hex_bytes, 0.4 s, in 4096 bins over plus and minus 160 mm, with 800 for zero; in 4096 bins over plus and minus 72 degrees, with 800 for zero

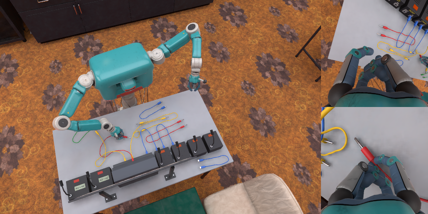R -278 1648 606, 48 87 -11, -85 50 19, 0, tips 0 17 96, 8 0 121, 0 -16 69, -7 0 121. L 258 1366 863, 1 91 -42, 0 -42 -91, 0, tips 0 -18 96, 12 0 123, 0 16 68, -12 0 123. Base. Camera 1659, 1 88 47, 100 -1 0

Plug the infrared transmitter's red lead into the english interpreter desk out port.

80E7E37B4800800800FFF8008008008008008008008008008058007F2800800800800800800FFF800800800800800800800800800800800800800800800
